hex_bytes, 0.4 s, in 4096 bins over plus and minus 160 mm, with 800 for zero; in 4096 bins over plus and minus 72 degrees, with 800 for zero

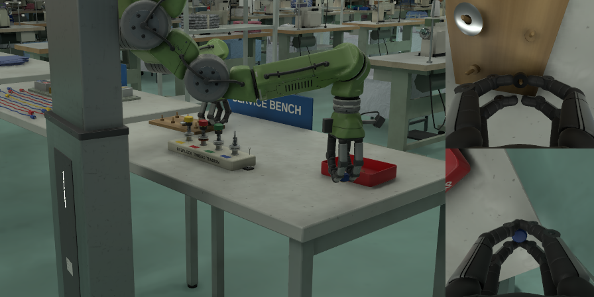R 272 427 1381, 0 100 -1, 22 -1 -98, 0, tips 19 -3 146, 18 3 147, -18 3 146, -18 -3 147. L -28 481 2141, 0 100 0, 58 0 81, 17, tips 18 17 130, 18 -16 130, -18 -10 128, -18 11 129. Base. Camera 1313, 0 25 97, 100 0 0

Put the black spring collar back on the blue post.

800800800800800800FFF8008008008008008008008008008008008008077FD767800800800FA8800800800800800800800800800800800800800800800
